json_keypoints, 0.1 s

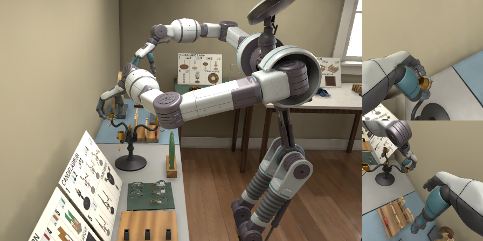R 623 -489 1171, -1 0 -100, 85 53 0, 119, tips 21 -14 152, 30 130 154, 6 130 154. L 780 -209 1011, -2 2 -100, -100 -4 2, 50, tips 22 -20 153, 34 -90 154, 9 -90 155. Base. Camera 564 1438 1653, -8 -92 -37, -100 7 4
{"right": {"points": [623.9, -489.5, 1290.8, 564.2, -526.0, 1171.1, 681.8, -451.9, 1170.6], "thumb": [21.3, -13.6, 151.9], "index": [29.9, 129.7, 153.6], "middle": [5.8, 130.3, 154.5]}, "left": {"points": [782.0, -212.1, 1130.9, 745.1, -210.9, 1011.5, 814.8, -208.0, 1010.3], "thumb": [22.1, -20.1, 153.4], "index": [34.0, -90.2, 154.4], "middle": [9.3, -90.2, 154.7]}, "base": [0.0, 0.0, 0.000]}

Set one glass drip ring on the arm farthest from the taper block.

{"right": {"points": [624.1, -489.5, 1290.6, 564.4, -526.0, 1170.9, 682.0, -451.9, 1170.3], "thumb": [21.2, -13.5, 151.9], "index": [30.0, 129.5, 153.6], "middle": [5.7, 130.2, 154.5]}, "left": {"points": [781.9, -212.1, 1130.2, 752.4, -210.6, 1010.7, 807.2, -208.3, 1009.8], "thumb": [22.4, -31.6, 151.9], "index": [33.7, -87.0, 153.5], "middle": [8.6, -82.8, 152.3]}, "base": [0.0, -0.1, 0.000]}
